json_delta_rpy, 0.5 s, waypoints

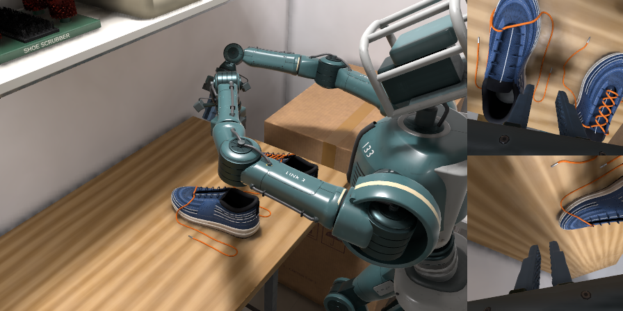R 648 -196 199, 17 58 -80, -91 41 10, 14. L 508 -60 192, 0 0 -100, -10 -99 0, 31. Base. Camera 24 884 919, 37 -73 -57, -90 -43 -3

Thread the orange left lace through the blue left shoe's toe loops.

{"right": {"position": {"x": 0.3, "y": 0.0, "z": -0.3}}, "left": {"position": {"x": -42.5, "y": -19.8, "z": -136.7}, "rotation": {"roll": 1.8, "pitch": -0.1, "yaw": -2.5}, "grip": 0.22}, "base": {"forward": 0.0, "left": -0.1, "turn_left": 0.0}}
